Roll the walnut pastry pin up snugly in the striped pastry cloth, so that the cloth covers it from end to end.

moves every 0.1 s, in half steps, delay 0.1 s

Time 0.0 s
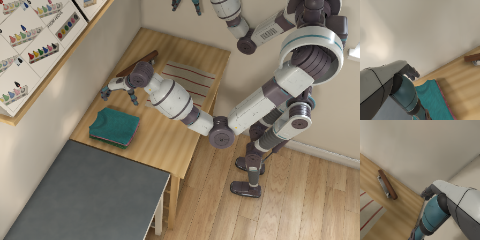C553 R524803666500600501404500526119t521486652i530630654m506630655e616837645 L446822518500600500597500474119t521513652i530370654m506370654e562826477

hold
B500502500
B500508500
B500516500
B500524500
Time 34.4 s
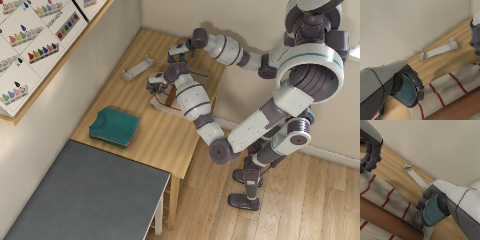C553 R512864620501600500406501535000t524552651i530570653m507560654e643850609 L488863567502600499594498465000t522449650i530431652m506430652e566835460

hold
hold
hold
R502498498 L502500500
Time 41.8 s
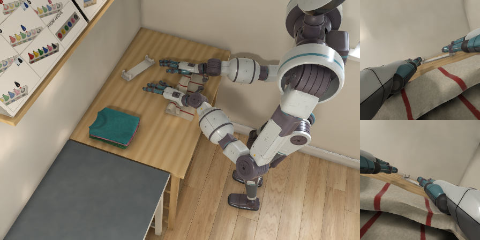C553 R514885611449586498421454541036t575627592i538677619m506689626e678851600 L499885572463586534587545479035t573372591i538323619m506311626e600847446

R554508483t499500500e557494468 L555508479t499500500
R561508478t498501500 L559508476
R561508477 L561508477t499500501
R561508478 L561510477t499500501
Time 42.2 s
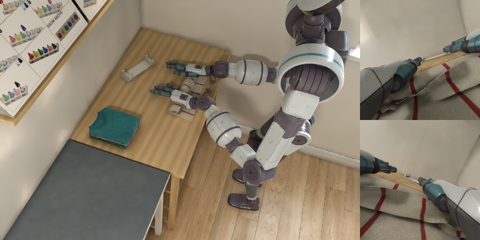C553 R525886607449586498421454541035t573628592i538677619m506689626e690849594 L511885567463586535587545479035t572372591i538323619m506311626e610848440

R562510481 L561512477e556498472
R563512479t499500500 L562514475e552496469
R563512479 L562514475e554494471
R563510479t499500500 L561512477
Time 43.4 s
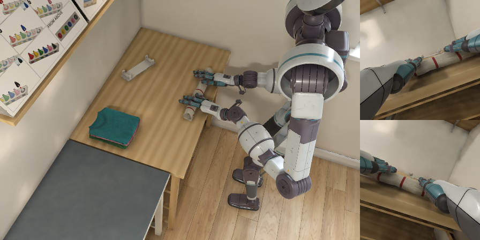C553 R565887592448585498422453540036t572628592i538677619m507690624e727832572 L550887553461585535586547479036t573372592i538323619m506309624e643842423

R554500481t500500499m500499502 L555504479t500499500m500502503e543482477
R544500484m500498504 L544502484m499504505e534484482
R533500488m499497504 L533502488m499504506e523486486
R523502494m499496505 L522504492t501500499m499505506
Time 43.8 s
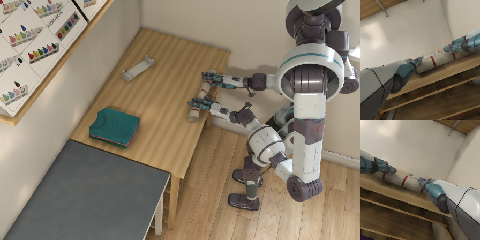C553 R575887588448585499422452540037t572628592i538677619m507693622e735826566 L561886549461585535585548479037t573373592i538323619m507308622e651838419

R511504498t501500500m499495506 L509504496t499499499m499506507
Rm499495505
Lm498506507
hold
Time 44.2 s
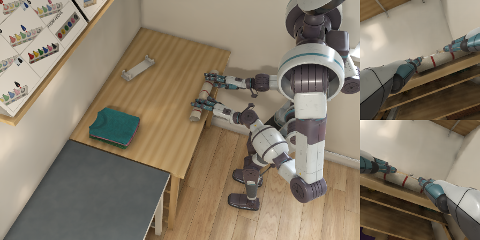C553 R577886588447585499422452540036t573628592i538677619m507691624e736825565 L562886548461585535585548479036t573372592i538323619m507309624e652838418

R502498500m499496505 L500498500m498506507
R502484500 L502486500m498507507
R502464500 L502466498m499506506
R504444499m500499501 L505446497
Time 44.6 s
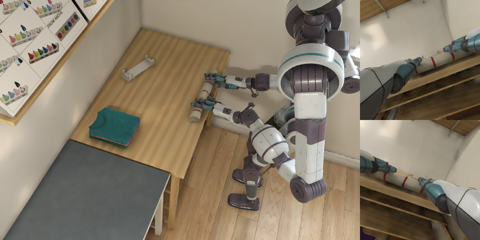C553 R577885588448585499421453540034t573628592i538677619m506688628e736824566 L562885548461585535586547479034t572372591i538323619m505313629e652838418

R513432496m500502497 L511432496m501496496e493492482
R522430492m500503496 L521430494m501495495e497490481
R524438490 L524438490
R524452492 L524452490
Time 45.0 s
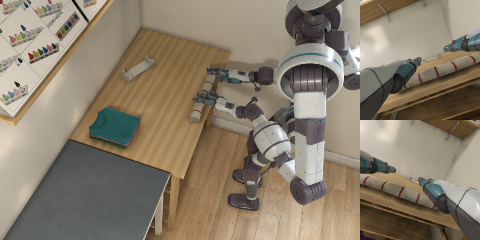C553 R580870586449586498421454540035t573628592i538677619m506688627e743819569 L565870547462586535586546479034t572372591i538323619m506312627e652835414

R517470495 L517470495
R507486497 L508488499
L500498500
R500502500
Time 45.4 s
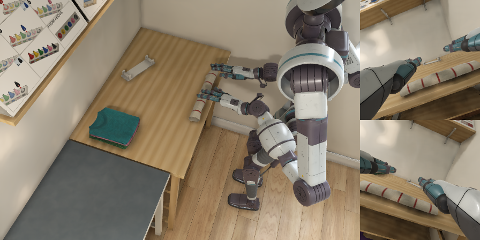C553 R583864585448586498421453540035t573628592i538677619m506689626e745816568 L568864546462586535586546479035t572372591i538323619m506311626e653834413

hold
hold
hold
R502500500 L502500498
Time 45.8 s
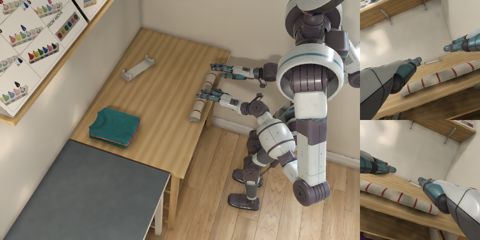C553 R583864585449586498421453540035t573628592i538677619m506689626e745816568 L568864546462586535586546479035t572372591i538323619m506311626e653834413

hold
L502500500
hold
hold
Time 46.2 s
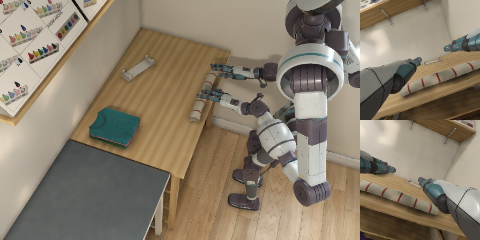C553 R583864585449586498421453540035t573628592i538677619m506689626e745816568 L569864546462586535586546479035t572372591i538323619m506311626e654834413

hold
hold
hold
hold
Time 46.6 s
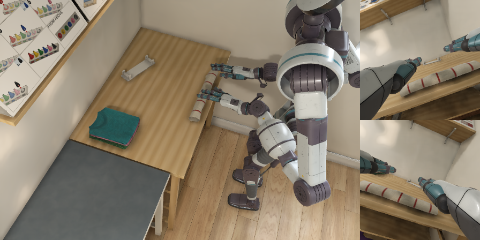C553 R583864585449586498421453540035t573628592i538677619m506689626e745816568 L569864546462586535586546479035t572372591i538323619m506311626e654834413

hold
hold
hold
hold
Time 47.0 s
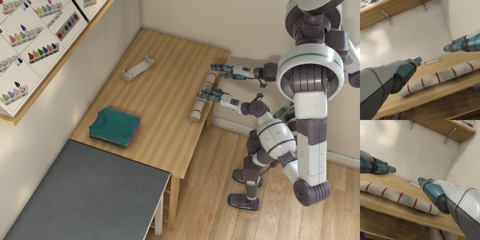C553 R583864585449586498421453540035t573628592i538677619m506689626e745816568 L569864546462586535586546479035t572372591i538323619m506311626e654834413

done
